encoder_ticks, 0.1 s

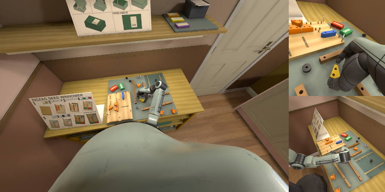R joints 37 20 84 42 -100 -49, 555 -162 43, -16 31 -94, 88 47 0, 33, tips 19 20 148, 20 92 150, 8 52 90, -13 49 79. Torso joints 703. Base. Head -20 57. Camera 96 -24 830, 52 -19 -84, -34 -94 0
2464,2272,3005,2528,913,1495,33,19,20,148,20,92,150,8,52,90,-13,49,79,703,0,0,2048,1820,2693

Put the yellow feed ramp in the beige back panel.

2464,2268,2996,2526,924,1485,29,19,23,148,20,87,150,7,52,90,-13,49,79,703,0,0,2048,1820,2693
